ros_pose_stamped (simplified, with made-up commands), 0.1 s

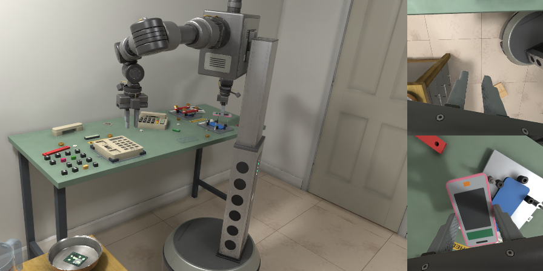R 151 -421 87, 0 0 -100, -25 97 0, 55. L 280 470 237, -1 0 -100, -65 -76 0, 23. Base. Camera -369 1586 692, 28 -89 -35, -94 -33 10
right_pose: {position: {x: 0.1512, y: -0.4213, z: 0.0869}, orientation: {x: -0.126, y: 0.992, z: 0.000, w: 0.001}}
right_gripper: {position: 0.0552}
left_pose: {position: {x: 0.2796, y: 0.4700, z: 0.2369}, orientation: {x: 0.939, y: -0.344, z: -0.002, w: 0.002}}
left_gripper: {position: 0.0230}
base: {forward: 0.0000, left: 0.0000, turn_left: 0.000}

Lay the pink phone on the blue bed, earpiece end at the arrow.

right_pose: {position: {x: 0.1595, y: -0.3821, z: 0.0843}, orientation: {x: 0.104, y: 0.995, z: 0.001, w: -0.001}}
right_gripper: {position: 0.0503}
left_pose: {position: {x: 0.2794, y: 0.4702, z: 0.2368}, orientation: {x: 0.939, y: -0.344, z: -0.002, w: 0.002}}
